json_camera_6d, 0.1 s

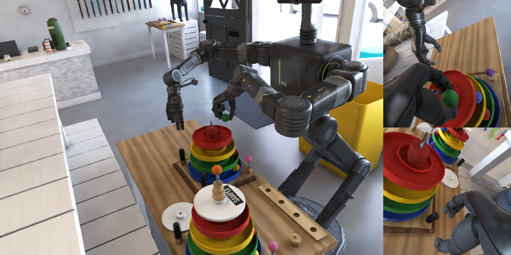R -52 -15 1381, 10 87 48, 3 48 -88, 49, tips 15 15 124, 23 79 125, 6 79 125, -10 41 66, -21 39 60. L 143 -47 1248, 11 87 47, 82 19 -54, 29, tips 15 -23 124, 24 -67 125, 6 -68 125, -10 -42 56, -22 -41 51. Base. Camera 845, -10 -87 -48
{"right": {"position": [-0.052, -0.015, 1.381], "rotation": [0.995, -0.101, -0.026, 0.026, 0.477, -0.879], "gripper": 0.049, "thumb": [0.015, 0.015, 0.124], "index": [0.023, 0.079, 0.125], "middle": [0.006, 0.079, 0.125], "ring": [-0.010, 0.041, 0.066], "little": [-0.021, 0.039, 0.060]}, "left": {"position": [0.143, -0.047, 1.248], "rotation": [0.562, -0.447, 0.696, 0.820, 0.187, -0.541], "gripper": 0.029, "thumb": [0.015, -0.023, 0.124], "index": [0.024, -0.067, 0.125], "middle": [0.006, -0.068, 0.125], "ring": [-0.010, -0.042, 0.056], "little": [-0.022, -0.041, 0.051]}, "base": [0.000, 0.000, 0.000]}

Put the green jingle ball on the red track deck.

{"right": {"position": [-0.052, -0.015, 1.381], "rotation": [0.995, -0.101, -0.026, 0.026, 0.477, -0.879], "gripper": 0.049, "thumb": [0.015, 0.015, 0.124], "index": [0.023, 0.078, 0.125], "middle": [0.006, 0.080, 0.125], "ring": [-0.010, 0.040, 0.066], "little": [-0.021, 0.039, 0.060]}, "left": {"position": [0.118, -0.047, 1.291], "rotation": [0.443, -0.468, 0.765, 0.890, 0.129, -0.436], "gripper": 0.014, "thumb": [0.016, -0.039, 0.121], "index": [0.023, -0.061, 0.124], "middle": [0.006, -0.060, 0.123], "ring": [-0.011, -0.042, 0.057], "little": [-0.021, -0.041, 0.051]}, "base": [0.000, 0.000, 0.000]}
